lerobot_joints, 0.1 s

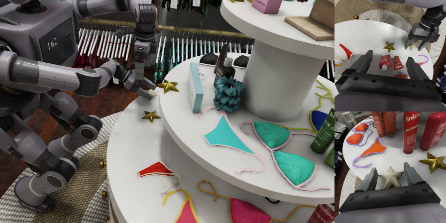R joints 77 -16 -110 79 18 -87 -72, 487 132 33, 89 5 -45, 5 -100 0, 73. L joints 109 2 -91 64 108 -98 63, 478 -4 222, 0 0 -100, 0 100 0, 94. Torso joints 193. Camera 700 -863 743, -10 77 -63, 97 21 10
{"right_j1.pos": 77.2, "right_j2.pos": -16.2, "right_j3.pos": -109.7, "right_j4.pos": 78.7, "right_j5.pos": 17.9, "right_j6.pos": -86.7, "right_j7.pos": -71.6, "right_grip.pos": 77, "left_j1.pos": 109.2, "left_j2.pos": 1.8, "left_j3.pos": -91.3, "left_j4.pos": 63.8, "left_j5.pos": 107.6, "left_j6.pos": -97.8, "left_j7.pos": 63.1, "left_grip.pos": 100, "t1.pos": 192.8}

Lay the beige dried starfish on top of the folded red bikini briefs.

{"right_j1.pos": 77.8, "right_j2.pos": -14.0, "right_j3.pos": -109.7, "right_j4.pos": 82.0, "right_j5.pos": 17.6, "right_j6.pos": -87.2, "right_j7.pos": -71.2, "right_grip.pos": 75, "left_j1.pos": 109.2, "left_j2.pos": 1.7, "left_j3.pos": -91.3, "left_j4.pos": 63.7, "left_j5.pos": 107.6, "left_j6.pos": -97.8, "left_j7.pos": 63.1, "left_grip.pos": 100, "t1.pos": 192.9}
